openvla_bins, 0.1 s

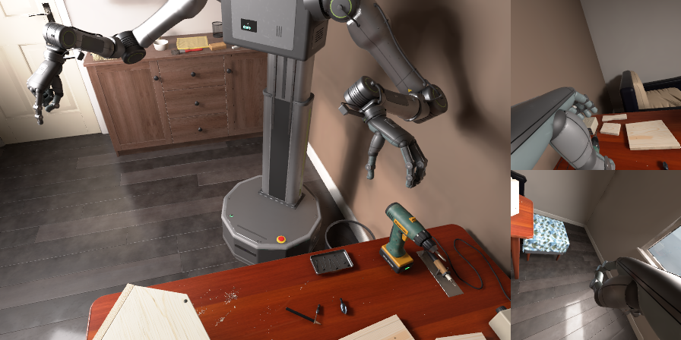R -685 -208 1157, 0 76 65, -52 55 -65, 0, tips 39 93 112, 35 131 144, 6 48 76, -12 45 70, -27 44 65. L 354 20 879, -1 98 20, -64 -16 75, 93, tips 17 0 148, 25 -111 149, 5 -111 149, -15 -112 145, -33 -113 127. Camera 936, 0 -76 -65

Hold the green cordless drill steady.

128 128 128 128 128 128 0 128 128 128 128 128 128 128 128 128 128 128 128 128 128 128 132 128 132 124 116 124 208 128 128 128 128 128 128 128 128 128 128 128 128 128 128 128
